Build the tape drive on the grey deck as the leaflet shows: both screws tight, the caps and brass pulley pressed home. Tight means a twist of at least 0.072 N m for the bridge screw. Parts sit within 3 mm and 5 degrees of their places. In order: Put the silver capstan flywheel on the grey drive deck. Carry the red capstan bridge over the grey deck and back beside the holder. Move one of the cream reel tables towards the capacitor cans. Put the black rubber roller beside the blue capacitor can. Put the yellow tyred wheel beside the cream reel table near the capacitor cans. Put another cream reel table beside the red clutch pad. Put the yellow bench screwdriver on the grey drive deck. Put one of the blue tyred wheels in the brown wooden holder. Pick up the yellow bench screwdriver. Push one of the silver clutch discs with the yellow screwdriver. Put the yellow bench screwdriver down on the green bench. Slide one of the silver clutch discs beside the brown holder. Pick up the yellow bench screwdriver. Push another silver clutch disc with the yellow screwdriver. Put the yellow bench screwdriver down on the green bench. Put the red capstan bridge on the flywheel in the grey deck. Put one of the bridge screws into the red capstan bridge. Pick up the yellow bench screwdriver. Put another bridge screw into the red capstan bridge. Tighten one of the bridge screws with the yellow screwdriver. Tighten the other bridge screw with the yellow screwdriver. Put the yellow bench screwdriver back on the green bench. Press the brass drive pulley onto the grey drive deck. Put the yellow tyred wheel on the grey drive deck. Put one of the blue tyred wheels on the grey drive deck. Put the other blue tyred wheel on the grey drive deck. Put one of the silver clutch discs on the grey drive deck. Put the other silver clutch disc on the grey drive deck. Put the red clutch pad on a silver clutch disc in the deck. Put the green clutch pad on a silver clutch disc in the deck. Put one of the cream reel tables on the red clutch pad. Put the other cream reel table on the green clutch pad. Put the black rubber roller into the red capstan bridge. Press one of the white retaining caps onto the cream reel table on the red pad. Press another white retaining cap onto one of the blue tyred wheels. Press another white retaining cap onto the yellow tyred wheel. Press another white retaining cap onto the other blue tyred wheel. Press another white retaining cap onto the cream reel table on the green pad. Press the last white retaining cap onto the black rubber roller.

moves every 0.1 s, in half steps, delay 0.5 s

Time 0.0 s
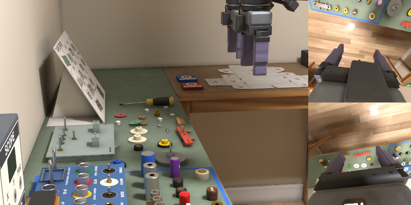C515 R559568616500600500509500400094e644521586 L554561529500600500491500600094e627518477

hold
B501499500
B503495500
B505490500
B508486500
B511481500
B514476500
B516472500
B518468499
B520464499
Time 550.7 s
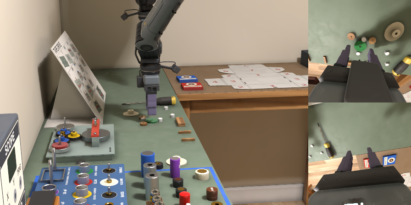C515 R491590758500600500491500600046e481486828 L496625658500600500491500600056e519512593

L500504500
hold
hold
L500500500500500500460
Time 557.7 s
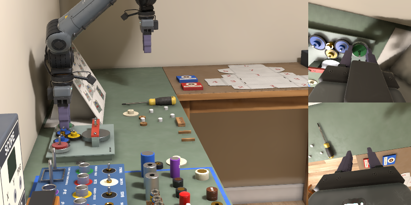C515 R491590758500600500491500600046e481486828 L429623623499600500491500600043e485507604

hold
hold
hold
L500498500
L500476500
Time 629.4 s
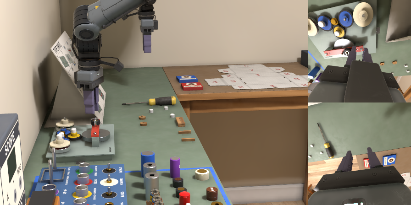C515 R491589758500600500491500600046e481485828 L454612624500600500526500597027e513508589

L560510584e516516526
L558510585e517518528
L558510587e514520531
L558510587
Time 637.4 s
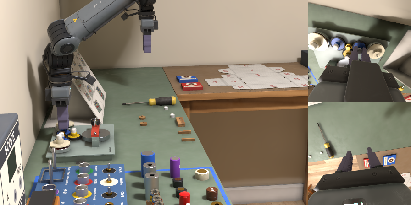C515 R491590758500600500491500600046e481485828 L430621610500600500491500600014e495511602

L499498498
L499496498
hold
hold
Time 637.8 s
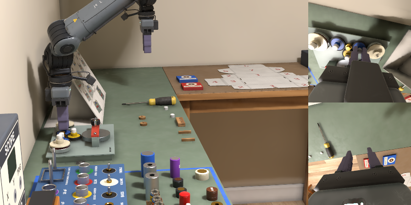C515 R491590758500600500491500600046e481485828 L430621610500600500491500600014e495511602

L499498498498500501510
L499498498498500501509
hold
L500494500499500498500
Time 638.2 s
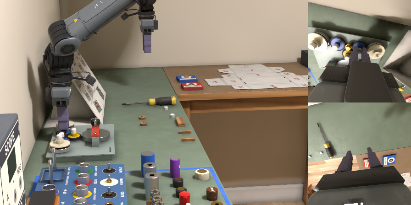C515 R491589758500600500491500600046e481485828 L430621610499600500491500600014e495511602

L507474506
L516452513500502500500
L545464530500506500500e550498468
L573488552500508500504
L588504563502510499500
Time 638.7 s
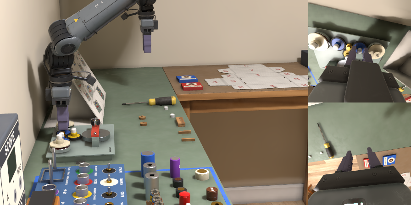C515 R491589758500600500491500600046e481485828 L430620609499600500491500600023e496511602

L588508563502510499500
L585508562499510498500
L586508564500510500500
L585508562500510500500
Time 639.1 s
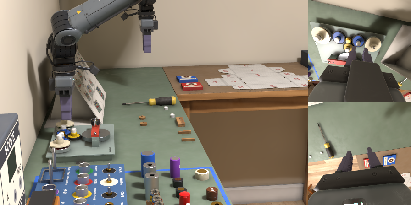C515 R491589758500600500491500600046e481485828 L437613614499600499494501600023e506511596

L585508560500510500500
L583508563502510499500
L585508562502510499500
L585508560500510500500e528496496
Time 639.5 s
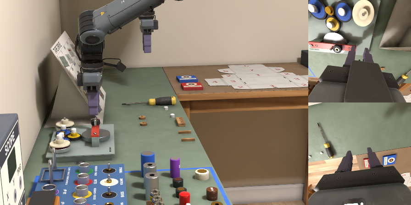C515 R491589758500600500491500600046e481485828 L454614627500600499501501600027e516512594

L585508562500512500500
L585506562500512500500
L585506562500510500500
L582506559500510500500
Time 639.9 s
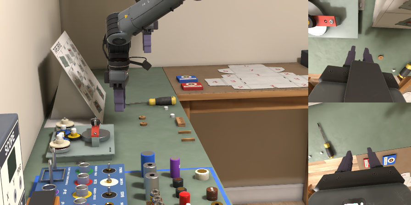C515 R491589758500600500491500600046e481485828 L476616642500600500510500600027e530512593

L579508556500510500500
L565506548500508500500
L550506537500506500500e493508511
L530510523e491506510
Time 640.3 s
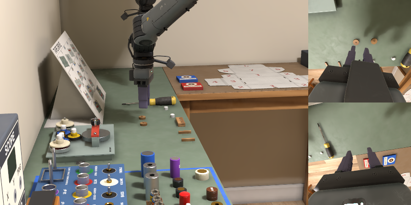C515 R491589758500600500491500600046e481485828 L495617656500600500518500598027e534512594

L512514508
L503510503
hold
L500500500
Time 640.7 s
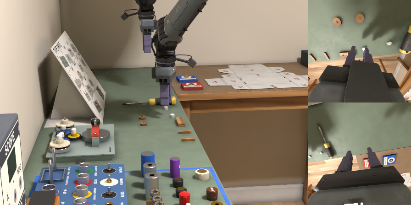C515 R491589758500600500491500600046e481485828 L510619666500600499524501597027e535513596

hold
hold
L500522500
L500544500
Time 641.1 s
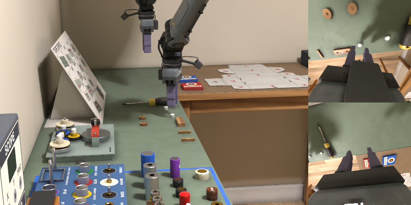C515 R491589758500600500491500600046e481485828 L514621669499600500525500597027e534514598

L501542502
L500532500
L500522500
L500512500
L500506500
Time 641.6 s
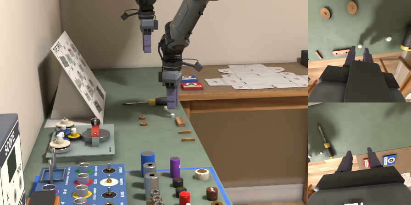C515 R491590758500600500491500600046e481485828 L514624669500600500525501597027e534515599

hold
hold
L500500500500502500473
hold
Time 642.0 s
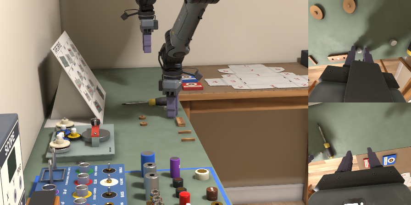C515 R491589758500600500491500600046e481485828 L514631669500600500525500597027e533517603

hold
hold
hold
hold
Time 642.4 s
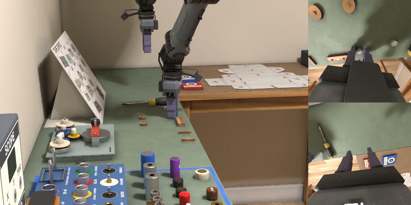C515 R491589758500600500491500600046e481485828 L514631669500600500525500597027e533518603

hold
hold
L497468499
L492438497
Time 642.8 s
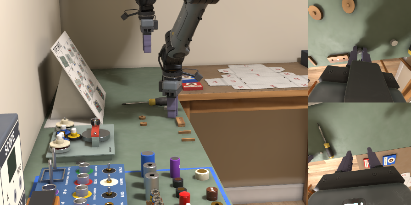C515 R491589758500600500491500600046e481485828 L514631669500600500526500597014e533518603

L474426482
L451428472e504476460
L427452459e499484475
L409478451e495496491
L405490446e487502500
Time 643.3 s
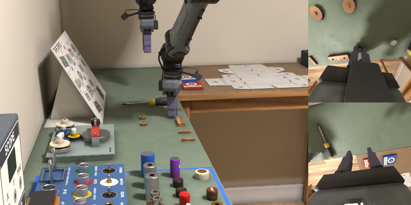C515 R491589758500600500491500600046e481485828 L513626669499600500526500597014e534515600

L405492446e478506504
L406492448e471506507
L406494448e462506508
L406494448
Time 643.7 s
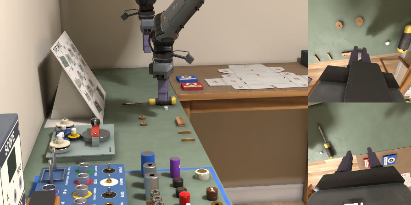C515 R491590758500600500491500600046e481485828 L503614664499600500526500597014e535512594

L407494447
L407494447
L406494448
L406492448
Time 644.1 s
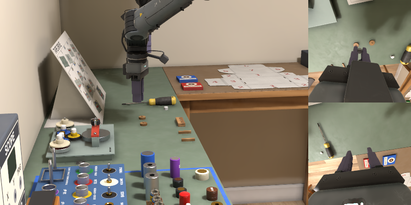C515 R491589758500600500491500600046e481485828 L480612650500600500526500597014e528513595

L406492450
L410492448
L415496451
L432506461
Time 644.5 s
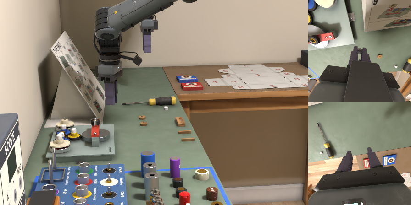C515 R491590758500600500491500600046e481485828 L461611640500600500526500597014e520514596

L452518473
L475522486
L492520495
L500512500
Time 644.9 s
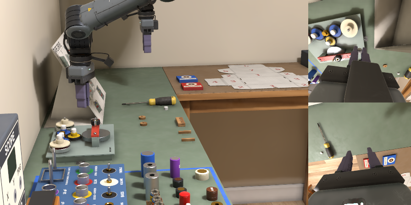C515 R491589758500600500491500600046e481485828 L440610629500600500526500597014e505513599

L501504502
hold
hold
hold
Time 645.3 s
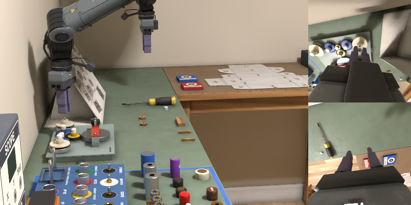C515 R491589758500600500491500600046e481485828 L429613622500600500526500597014e496511602

L500502500
L501502502
L501504502
L502508499
L500510500
L500510500
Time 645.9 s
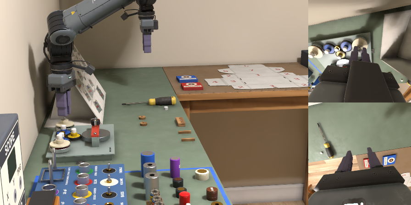C515 R491589758500600500491500600046e481485828 L429614623500600500526500597014e495511603

L500510500
L500510500
L500506500
hold
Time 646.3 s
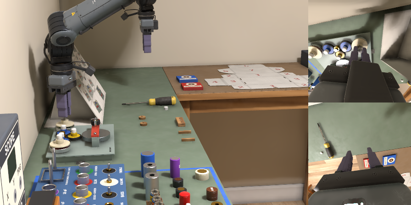C515 R491589758500600500491500600046e481485828 L429616623500600500526500597014e495511604

hold
L500508500
L500512500
L500514500
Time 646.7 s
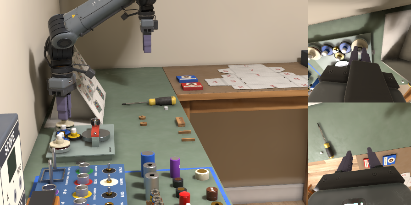C515 R491590758500600500491500600046e481485828 L429617623500600500526500597014e494511604

L502518499500498500500
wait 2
L500508500
L500502500
L500498500
L500496500
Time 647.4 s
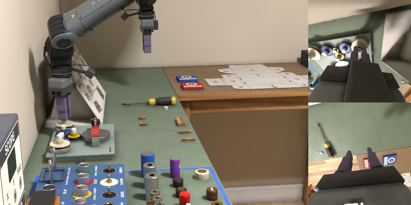C515 R491590758500600500491500600046e481485828 L429617623500600500526500597014e494511605

hold
hold
L500498500500500500510
L500498500500500500509
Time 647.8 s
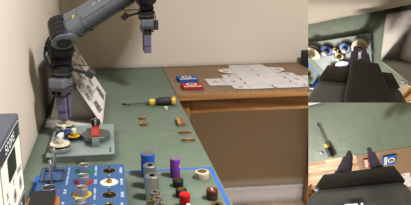C515 R491590758500600500491500600046e481485828 L429617623500600500525500597014e494512605

hold
L500494500
L502470499
L505446502
L522434518e525494471
L542436538500500500504
